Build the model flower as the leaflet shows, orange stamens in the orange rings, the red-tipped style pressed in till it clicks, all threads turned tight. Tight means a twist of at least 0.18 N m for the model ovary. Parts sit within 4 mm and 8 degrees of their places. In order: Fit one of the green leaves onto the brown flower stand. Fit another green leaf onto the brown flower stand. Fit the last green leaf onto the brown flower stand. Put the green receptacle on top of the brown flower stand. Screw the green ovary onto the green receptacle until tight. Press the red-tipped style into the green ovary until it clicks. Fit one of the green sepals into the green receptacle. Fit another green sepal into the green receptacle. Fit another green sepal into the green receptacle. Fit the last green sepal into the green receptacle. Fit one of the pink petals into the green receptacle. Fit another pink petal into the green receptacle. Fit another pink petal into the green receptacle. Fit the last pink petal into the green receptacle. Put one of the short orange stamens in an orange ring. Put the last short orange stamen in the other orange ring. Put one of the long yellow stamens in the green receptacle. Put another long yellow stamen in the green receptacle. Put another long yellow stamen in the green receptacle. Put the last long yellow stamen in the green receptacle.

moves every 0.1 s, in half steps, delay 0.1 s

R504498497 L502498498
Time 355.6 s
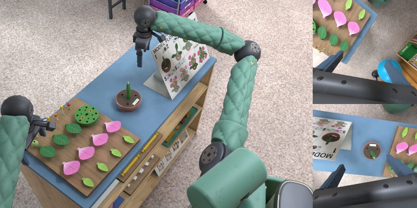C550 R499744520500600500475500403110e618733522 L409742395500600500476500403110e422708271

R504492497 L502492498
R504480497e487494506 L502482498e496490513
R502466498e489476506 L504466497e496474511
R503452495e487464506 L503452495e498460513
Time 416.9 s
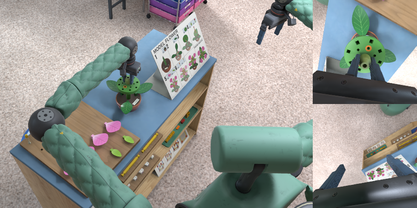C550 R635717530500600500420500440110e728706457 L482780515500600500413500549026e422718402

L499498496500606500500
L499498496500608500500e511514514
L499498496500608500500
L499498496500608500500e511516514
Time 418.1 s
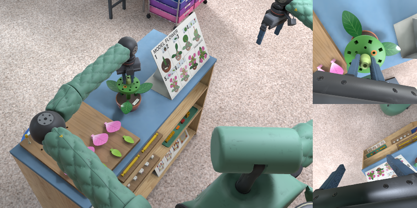C550 R635717530500600500420500440110e728706457 L482780515500600500598500520026e422723402

L500498498500528500500
hold
L501498496500496500500
L501494496502464500500
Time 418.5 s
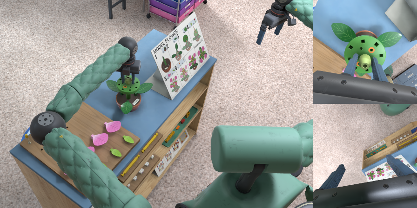C550 R635717530500600500420500440110e728705457 L482780515500600499599500488036e422724403

L499494496502422500500e510500512
L497494496500398500500
L500494498500392500500e512494512
L502498498500394500500
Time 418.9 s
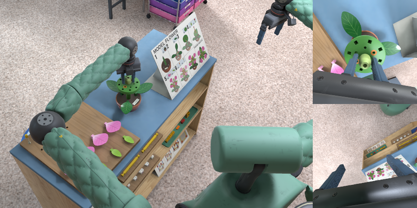C550 R635717529500600500420500440110e728706457 L482779515500600500593500537036e422723402

L499496496500394500500
L499496496500394500500e510498510
L499496496500392500500
L500496498500396500500e512494512
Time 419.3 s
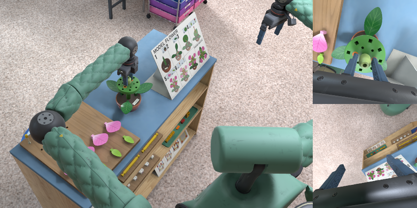C550 R635717530500600500420500440110e728706457 L482780515500600500537500593036e422721402

L500498498500392500500
L500496498500392500500
L499498496500392500500e510500510
L499498496500392500500
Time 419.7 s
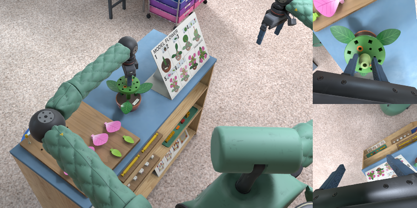C550 R635717530500600500420500440110e728706457 L482779515500600500460500592036e422720402

L499496496500392500500e513496514
L499496496500394500500
L500494498500392500500e512494512
L500498498500394500500
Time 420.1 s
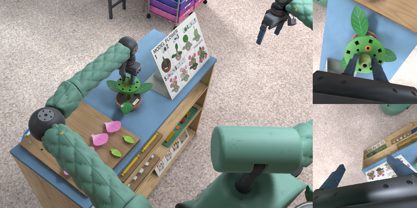C550 R635717530500600500420500440110e728706457 L482779515500600500406500534036e422717402

L500496498502392500500e510494508
L501498496502392500500
L499496496500392500500e512494512
L499496496500392500500
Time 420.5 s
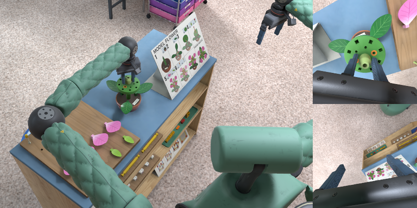C550 R635717530500600500420500440110e728706457 L482780515500600500410500456036e423715402

L500496498500394500500e512492510
L500498498500394500500
L500496498500394500500e515492514
L501498496500392500500
